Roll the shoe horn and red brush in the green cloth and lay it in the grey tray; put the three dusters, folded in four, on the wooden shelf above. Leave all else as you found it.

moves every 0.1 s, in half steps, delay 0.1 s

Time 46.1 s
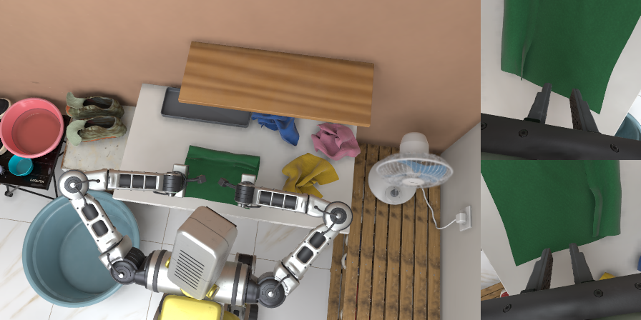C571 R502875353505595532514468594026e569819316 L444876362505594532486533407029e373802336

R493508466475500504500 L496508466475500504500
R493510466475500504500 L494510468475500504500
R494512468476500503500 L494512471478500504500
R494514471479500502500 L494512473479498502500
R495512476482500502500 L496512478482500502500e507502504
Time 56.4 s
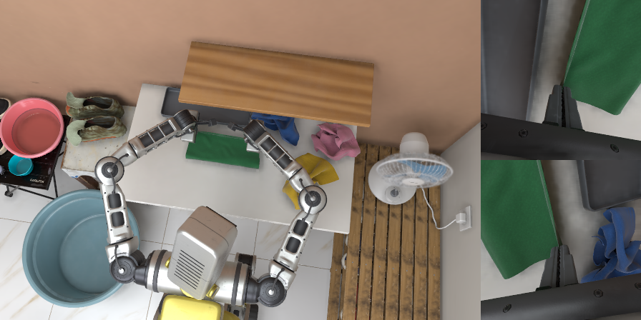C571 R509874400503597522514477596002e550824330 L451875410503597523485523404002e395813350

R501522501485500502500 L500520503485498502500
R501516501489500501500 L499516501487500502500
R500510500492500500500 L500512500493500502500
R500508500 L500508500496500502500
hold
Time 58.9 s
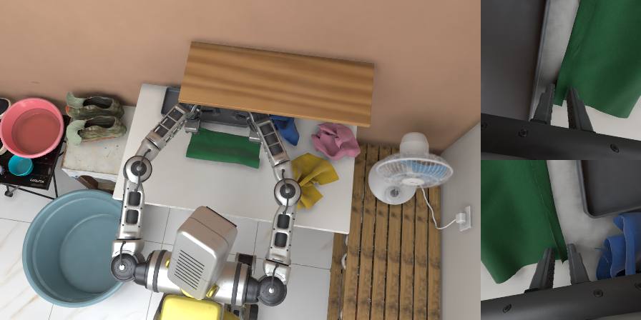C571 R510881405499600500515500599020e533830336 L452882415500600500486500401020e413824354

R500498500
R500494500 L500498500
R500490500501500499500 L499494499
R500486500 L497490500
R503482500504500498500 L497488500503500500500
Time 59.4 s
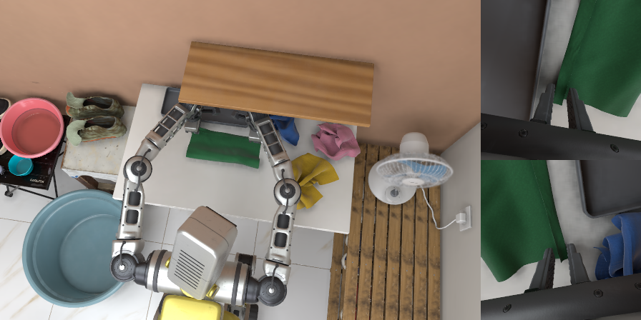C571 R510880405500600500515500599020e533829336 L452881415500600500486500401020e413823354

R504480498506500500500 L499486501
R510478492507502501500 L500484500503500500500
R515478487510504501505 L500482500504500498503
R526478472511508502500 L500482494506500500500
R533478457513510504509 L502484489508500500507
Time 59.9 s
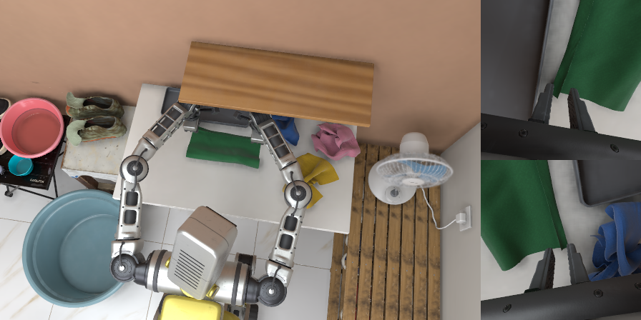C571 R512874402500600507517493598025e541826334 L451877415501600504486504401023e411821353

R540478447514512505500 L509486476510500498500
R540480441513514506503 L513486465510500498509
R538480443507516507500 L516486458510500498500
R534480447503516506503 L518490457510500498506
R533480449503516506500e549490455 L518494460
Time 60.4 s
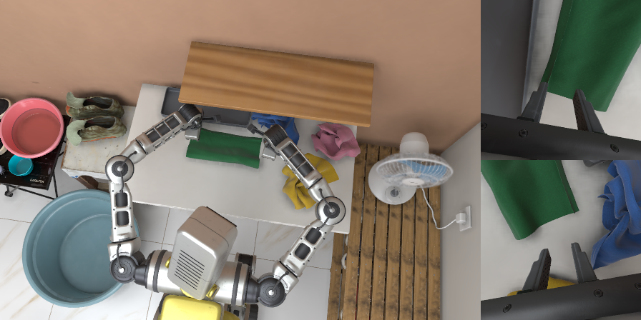C571 R523869388497598518530483594035e564823321 L455873406502599513486513402045e401814351

R533480449502518507500e546488453 L521496465500500500506
R533480449499520507500 L524496468
R533480449499522507504 L525498466497500500506
R531480448500522506500 L527498465494500500500e514488497
R533480449500522506500 L529498465494500500505
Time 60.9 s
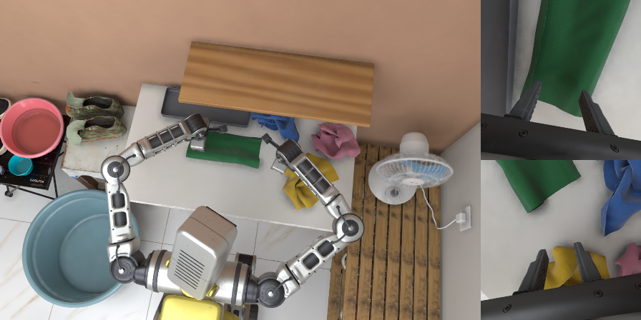C571 R532863373495598521550484585039e579821305 L461872396502599512486513402057e400810349

R530482452500524506500 L532498467494500500500
R530482455500524506500 L534498471494500500500
R529484456500524506500 L534500474494500500500
R531486457500524506500 L534500477494500500503
R529486459500524506500 L536500481493500502500
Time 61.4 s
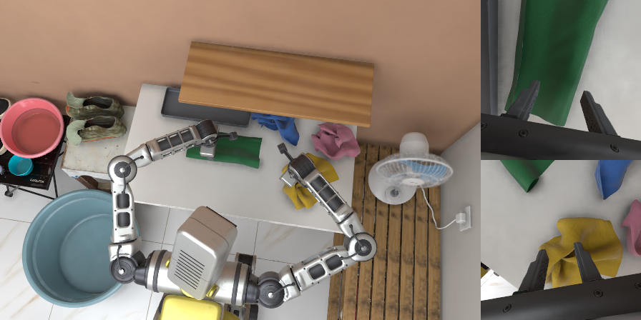C571 R540859362494597523567487573039e585822295 L469872389501600508486508401065e405809350

R528486460502524504500 L538502485493500502500
R527488465502524504500 L536504490494500500500
R524490471500524506500 L534506493494500500500
R519492476502520504500 L528506496494500500500
R515494481502514504500 L522504496
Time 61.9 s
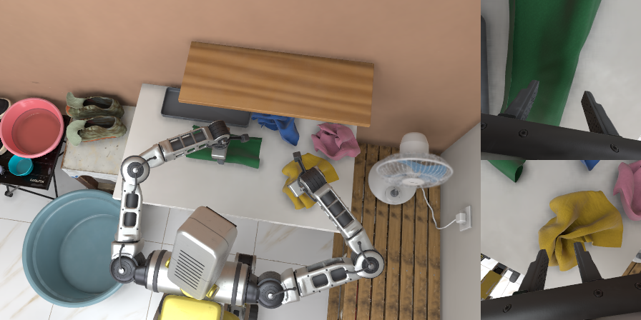C571 R547855352495597525582489556039e590824283 L479872386500600502486502401065e415811350

R509494487500510503500 L514504497497500500500
R505496494501506501500 L510502498
R501500499
R501500499500500500500 L500500500
hold
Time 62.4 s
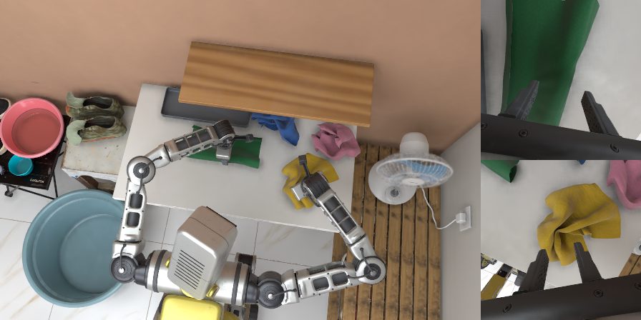C571 R549854350495596527585490551039e591825279 L482873385500600500486500401065e419812350

hold
L500504500
L501508501
L500516503
L502520504
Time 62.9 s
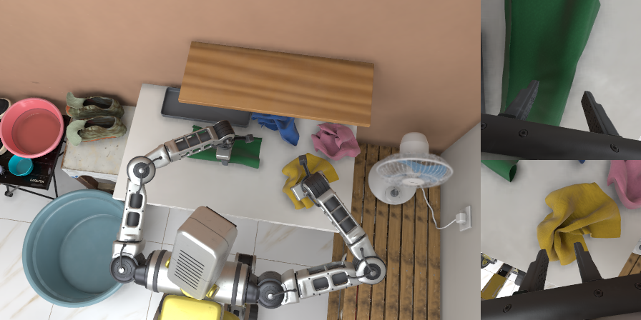C571 R549854350495596527585490551039e591825279 L482875385500600500486500401065e419813350

L500524503
L501526501
L501526501
L500522500
L500518500
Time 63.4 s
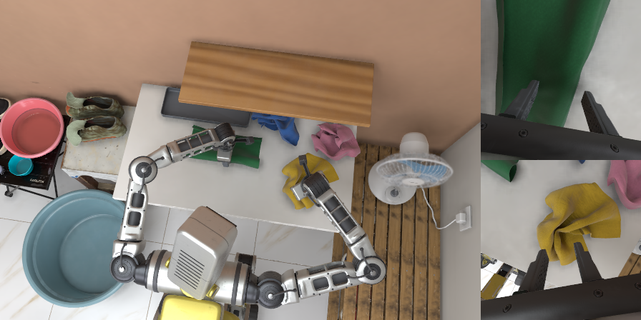C571 R549854350495596527585490551039e591825279 L482881386500600500486500401065e419816351

L500514500
L500510500
hold
L500502500
L501500501500500500496
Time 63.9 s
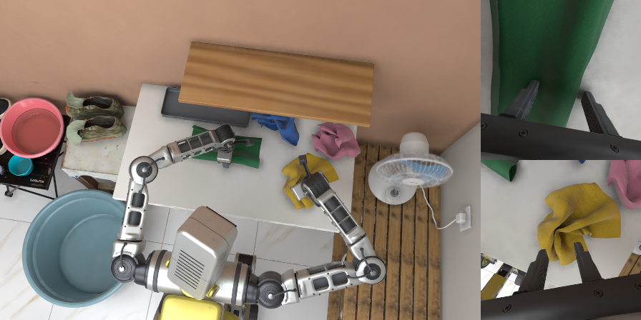C571 R549854350495596527585490551039e591825279 L482884386500600500486500401065e419817352

hold
L500500500
L499500499500500500496
hold
hold
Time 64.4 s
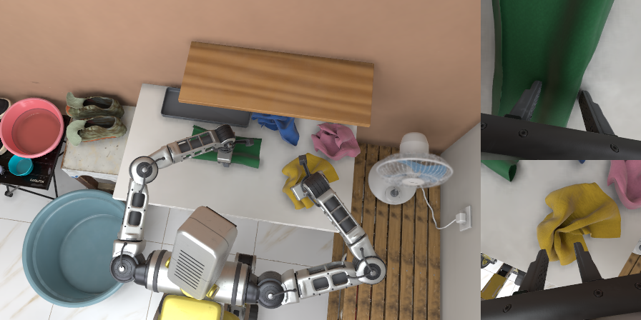C571 R549854350495596527585490551039e591825279 L482884386500600500486500401057e419817352

L501500501500500500496
hold
L500500500500500500496
hold
hold
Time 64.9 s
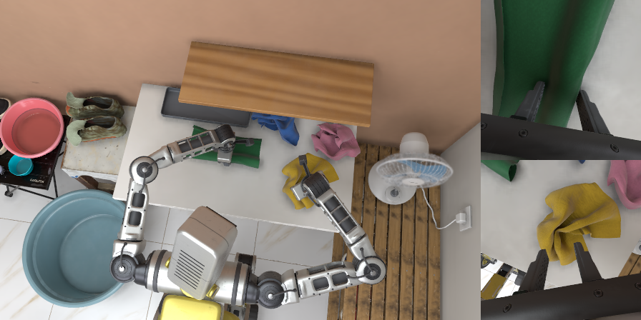C571 R549854350495596527585490551039e591825279 L482884386500600500486500401049e419817352

L500500500500500500496
hold
L500500500500500500496
hold
L500500500500500500496
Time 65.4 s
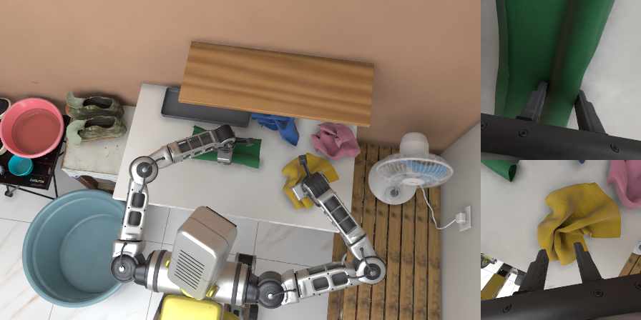C571 R549854350495596527585490551039e591825279 L482884386500600500486500401041e419817352

hold
hold
hold
L500500500500500500496
hold
L500500500500500500496
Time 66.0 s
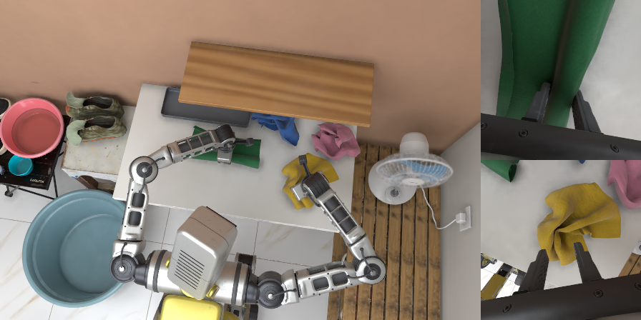C571 R549854350495596527585490551039e591825279 L482884386500600500486500401033e419817352

hold
L500500500500500500497
hold
L500500500500500500496
hold
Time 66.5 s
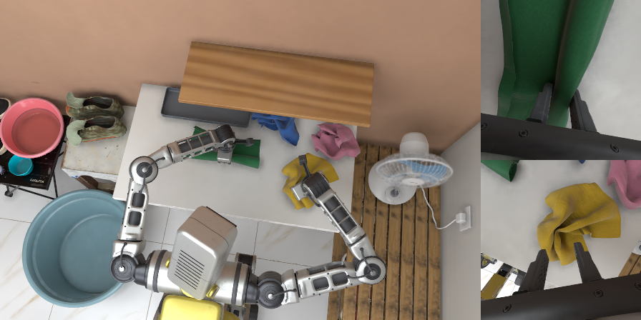C571 R549854350495596527585490551039e591825279 L482884386500600500486500401023e419817352

L500500500500500500496
hold
L500500500500500500496
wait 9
R499500501 L500496500503500500500
R497500503500496500503 L500492500506500500500
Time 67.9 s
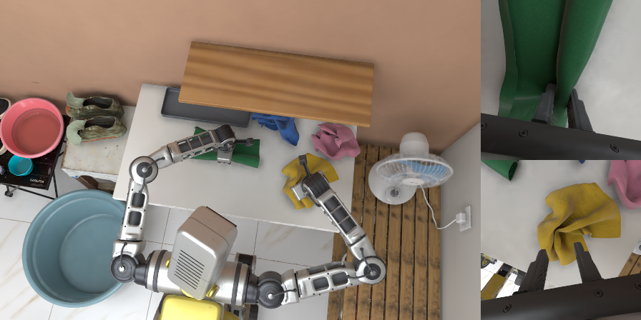C571 R549854350495596527585490551039e591825279 L482884386500600500486500401019e419817352

R496500504500492500500 L499486501508500500500
R493500507499488501503 L499482501513500498500
R491502510499486501500 L499478501518500498500
R486502512497482500500 L497476503522500496500e483462490
R485500513499480501500 L496478504525500496500
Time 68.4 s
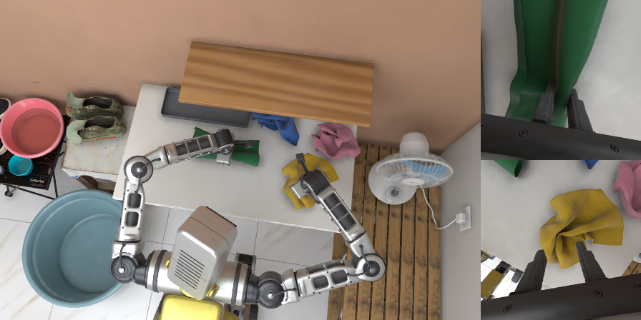C571 R547855352492596525580491559045e590825281 L482879386502599513486513402019e416813351

R485500513499478501505 L496480504528500496500
R485502516499478501500 L496482502528500496500
R482502516500478503503e494492516 L494482503528500496500
R482502516500478503500 L496486504528500496500
R484500515500480503503 L496488504528500496500
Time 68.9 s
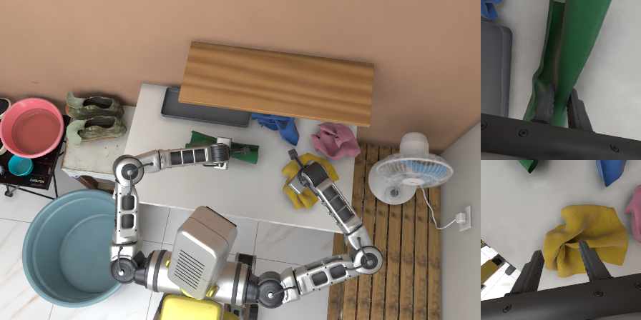C571 R543855356485596522567493574053e589824286 L480874387505592538487538409019e411803347

R481502515500480503500 L494488503528500496500
R480502517500482503500 L493488505528500496500
R481502518500482503500 L493490505530500497500
R481502518499482504505 L495490506530500497500
R481502515500482506500 L494492503528500496500
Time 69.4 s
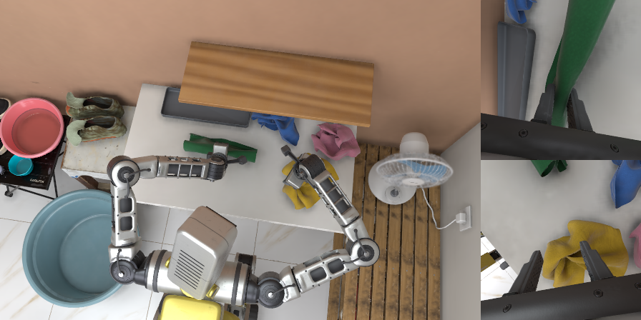C571 R538855360479596519552495585061e587823291 L479871389509579561488562422019e410797344

R481502515502484504500 L493492505528500496500
R478502515502484504500 L493492505530500497500
R477504517500486506505 L493490505531500496500
R478504518500486506500 L493492505529500494500e513496498
R478502518499486504500 L493492505528500496500
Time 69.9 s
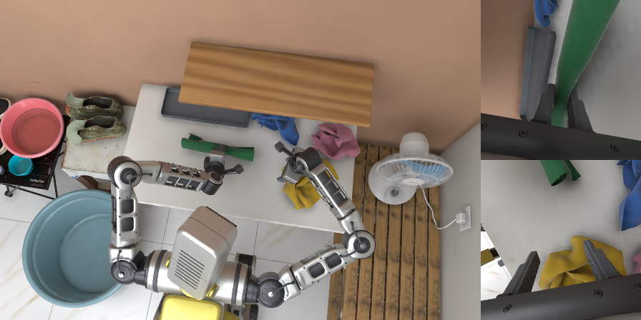C571 R532856365472595515539497592066e584823297 L477869390512559580491581442019e411795343

R477502517499486504500 L493492505528500496500
R477504517500486506504 L493494505528500496500
R475504518502486507500 L493494505531500496500
R475504518500486506500 L494496503530500497500
R474504517500488506500 L496498504528500496500
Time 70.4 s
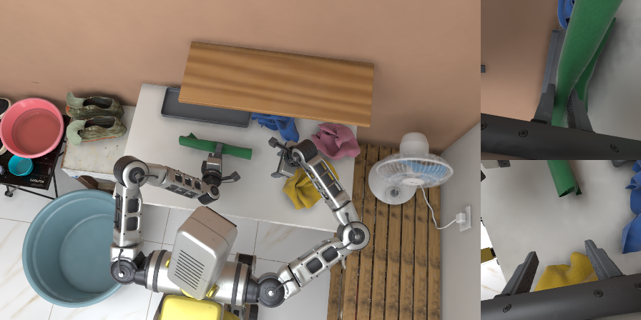C571 R526857369466593511527499596070e581824303 L475867391514534593495594466019e416797344

R474504517500490506504 L496498504528500496500
R477504517500490506500 L496498502528500496500e531520504
R478502515500490506500 L497498500525500496500
R481502512500492506500e491496510 L499498501520500496500
R483502509500494506500e493496507 L499498501515498498500
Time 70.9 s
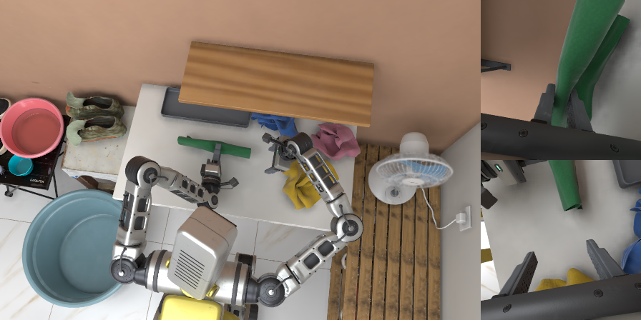C571 R519858374460591507517500599074e577825309 L475867392515510598498599490019e423803345

R492502506 L499498501511498499500
R494502503 L500500500506500500500
R496500502 L499500501
hold
L500500500500500500500
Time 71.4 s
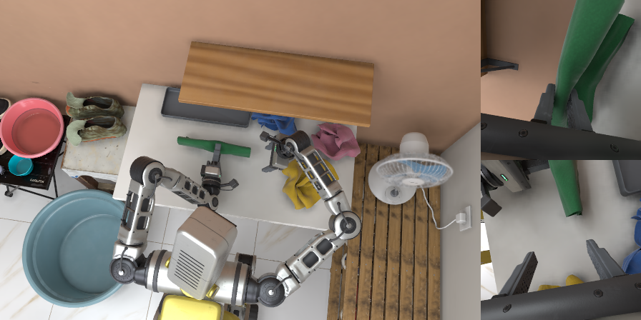C571 R517858375458591506515500599074e575825311 L474866392514503599499600497019e426805346

L500500500
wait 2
R499506504
R495516509500500500496
R485530516
R478538524
R469534526
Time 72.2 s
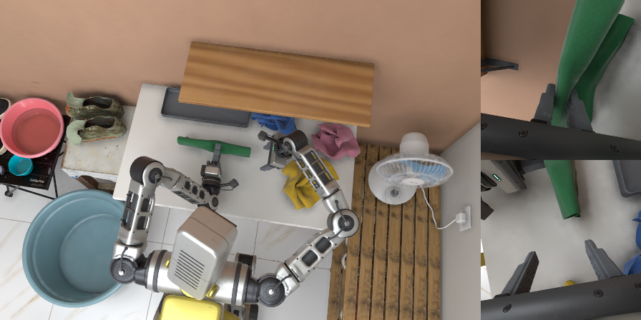C571 R515863378458591506515500599070e574826312 L474866392515503599499600497019e426805346

R463526523
R456516522
R454512521
R453508516
R454506512
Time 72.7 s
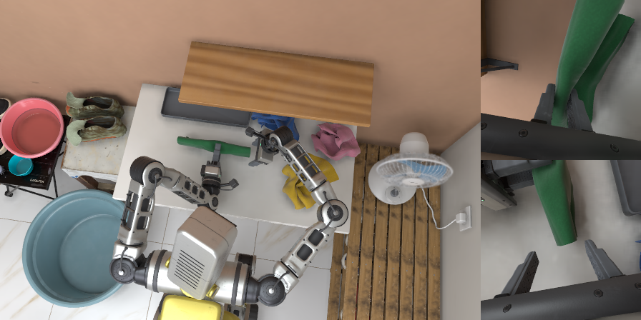C571 R504868384458591506515500599070e567828320 L474866392514503599499600497019e426805346

R457506509
R461506508
R462506509
R464504507
R463504505
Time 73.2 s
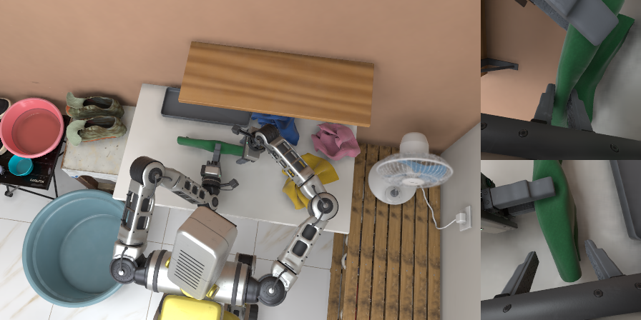C571 R493870386458591506515500599070e560828325 L474866392514503599499600497019e426805346

R466504504
R469504504
R475502504
R483500504
R490500502
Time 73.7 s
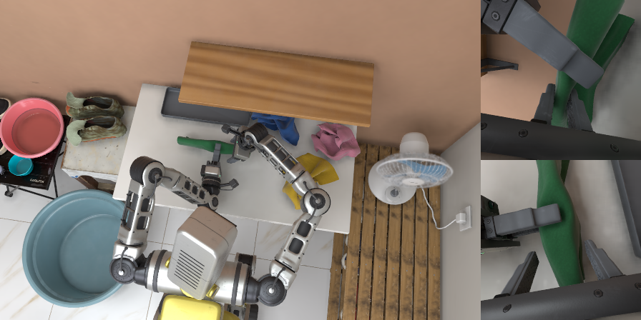C571 R485871387458591506515500599070e554829329 L474866392515503599499600497019e426805346

hold
hold
R500500500500500500496
hold
R500500500500500500496
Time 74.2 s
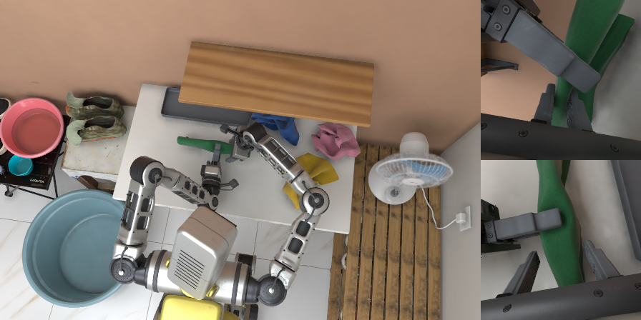C571 R484871387458591506515500599066e553829329 L474866392515503599499600497019e426805346

hold
R500500500500500500496
hold
R500500500500500500496
hold
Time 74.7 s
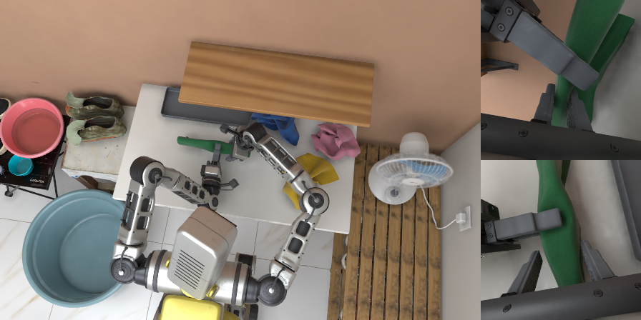C571 R484871387458591506515500599055e553829329 L474866392515503599499600497019e426805346

R500498500500500500496
hold
R500500500500500500496
hold
R500500500500500500496
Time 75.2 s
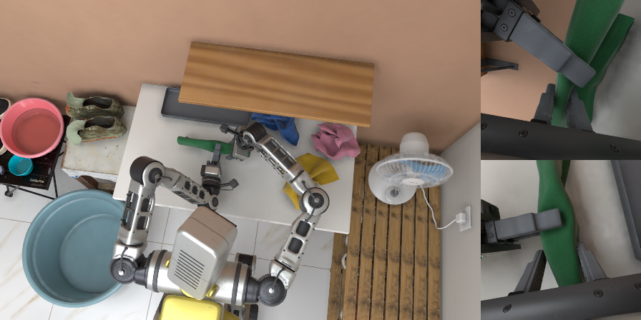C571 R484870387458591506515500599047e553828329 L474866392515503599499600497019e426805346

hold
R500500500500500500496
hold
R500500500500500500496
hold
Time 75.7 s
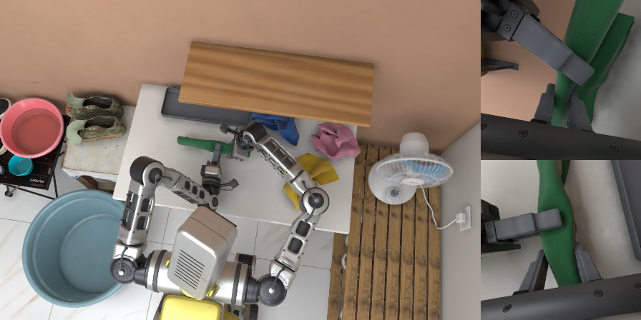C571 R484870387458591506515500599035e553828329 L474866392515503599499600497019e426805346

R500500500500500500496
hold
R500500500500500500497
hold
hold
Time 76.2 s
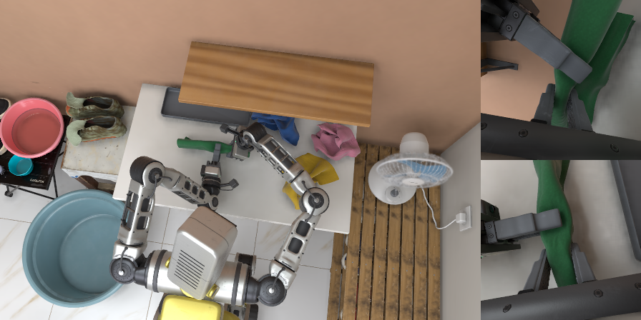C571 R484870387458591506515500599030e553828329 L474866392515503599499600497019e426805346

R500502500500500500496
hold
hold
hold
R501496501501500501506
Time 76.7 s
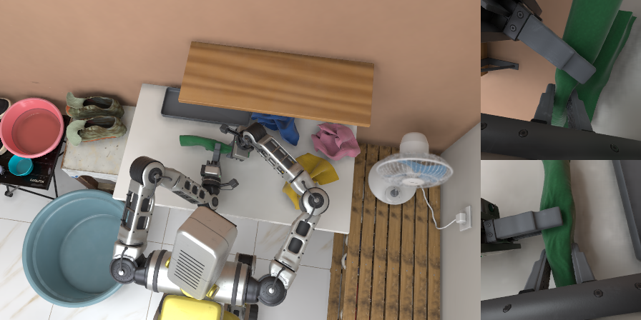C571 R484871387458591506515500599029e553829329 L474866392514503599500600497019e426805346

hold
hold
R497498500500500500506
hold
hold
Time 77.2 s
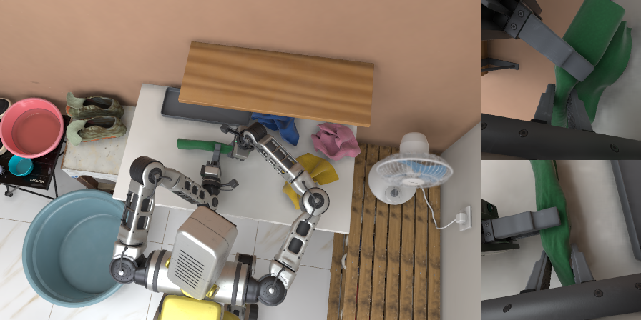C571 R484871388458591506515500599027e553829329 L474866392514503599500600497019e426805346

hold
hold
hold
hold
hold
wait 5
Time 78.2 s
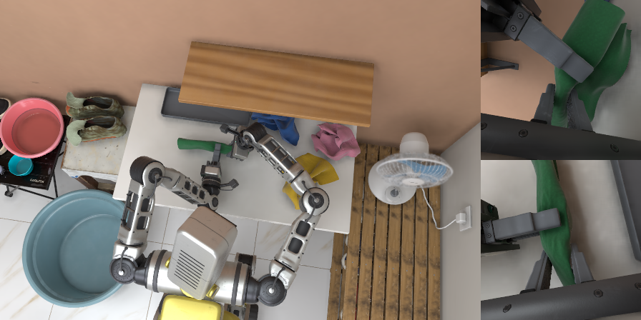C571 R484871388458591506515500599027e553829329 L474866392514503599500600497019e426805346

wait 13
L500500500500500500490
hold
L500502503500500500513
hold
hold
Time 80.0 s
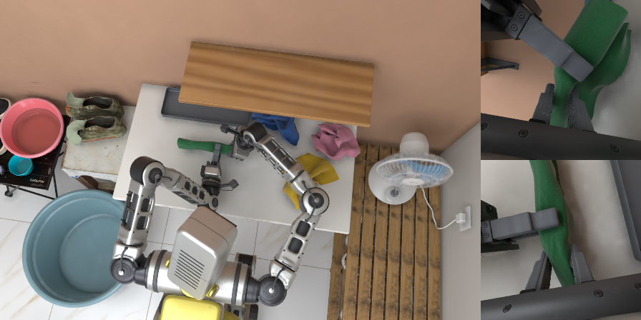C571 R484870387458591506515500599027e553829329 L474866392514503599500600497032e426806346

hold
L500498500500500500512
hold
L500500500500500500506
R500500503
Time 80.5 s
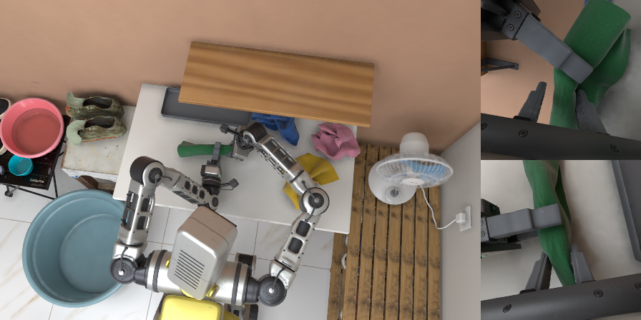C571 R484870387458591506515500599027e553829329 L474866392514503599500600497044e426806346

R500500508 L500500497
R498502514503500500500 L497500494499500501500
R498502520 L492498490
R497500527506500500500 L487498485496500502500
R494500533508500500500 L483498477493500502500
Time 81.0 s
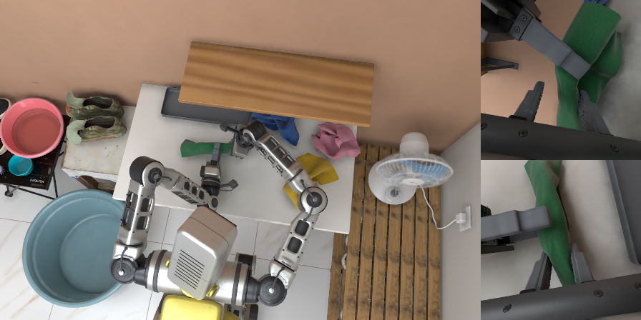C571 R484871390458591507515499599027e551829330 L474866391514504599499600496050e425805346

R493500537510502498500 L476494470490500502500
R492500539513502498500 L470492467489500501500
R491498540515500498500 L467494468485500502500
R489496539517500496500 L468494473482500502500
R488496540518500498500 L465492479479500502500
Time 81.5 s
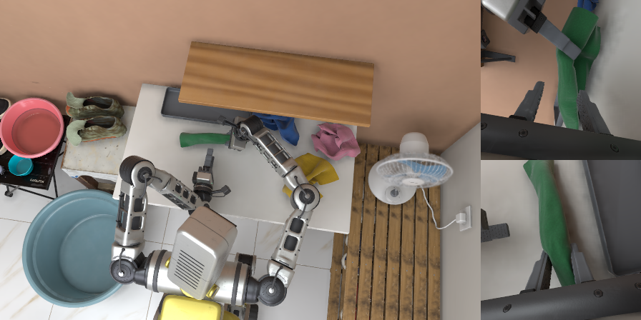C571 R482871400460590516515489598027e546829332 L467865383515514598498599486050e418800345

R485494540521500498500 L464492483476498503500
R486496539521502498500 L464492486475498501500
R486498539521502498500 L464492489472498501500e431464469
R491500540521500498500 L463490490470498500500e425468464
R491502540522500496500 L466490490469498499500e415486469
